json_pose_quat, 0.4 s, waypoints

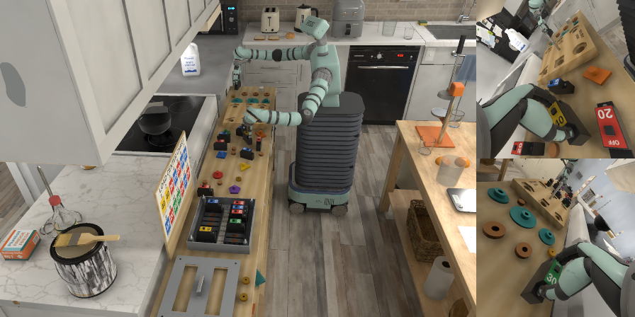R 628 -193 917, 0 0 -100, 20 98 0, 43, tips 13 12 104, 18 67 105, 4 67 105. L 477 515 918, 0 0 -100, -52 85 0, 43, tips 13 -11 105, 17 -66 105, 3 -67 105. Base. Camera 255 2249 2012, 13 -80 -58, -99 -13 -4
{"right": {"position": [0.628, -0.193, 0.917], "rotation": [0.001, 0.102, 0.995, 0.000], "gripper": 0.043, "thumb": [0.013, 0.012, 0.104], "index": [0.018, 0.067, 0.105], "middle": [0.004, 0.067, 0.105]}, "left": {"position": [0.477, 0.515, 0.918], "rotation": [0.001, -0.273, 0.962, 0.001], "gripper": 0.043, "thumb": [0.013, -0.011, 0.105], "index": [0.017, -0.066, 0.105], "middle": [0.003, -0.067, 0.105]}, "base": [0.000, 0.000, 0.000]}

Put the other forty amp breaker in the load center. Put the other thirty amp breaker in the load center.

{"right": {"position": [0.601, -0.161, 0.978], "rotation": [-0.001, 0.181, 0.984, -0.001], "gripper": 0.028, "thumb": [0.014, 0.032, 0.100], "index": [0.017, 0.053, 0.103], "middle": [0.004, 0.058, 0.103]}, "left": {"position": [0.476, 0.515, 0.979], "gripper": 0.028, "thumb": [0.015, -0.033, 0.100], "index": [0.017, -0.052, 0.103], "middle": [0.003, -0.059, 0.104]}}
